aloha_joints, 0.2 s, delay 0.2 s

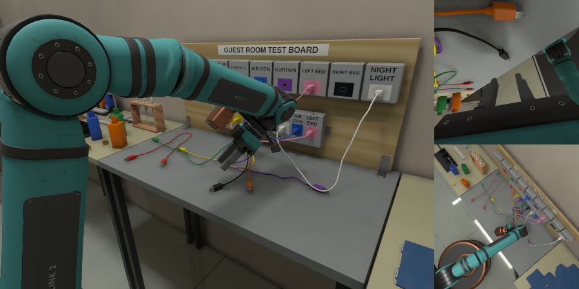R joints -12 11 102 25 106 -147, 580 202 89, -66 27 -70, -38 -92 0, 38. Camera 208 -393 446, 47 79 -39, 85 -53 -5
[-0.208, 0.186, 1.777, 0.434, 1.851, -2.567, 0.34]

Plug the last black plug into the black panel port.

[-0.204, 0.204, 1.801, 0.447, 1.846, -2.582, 0.34]
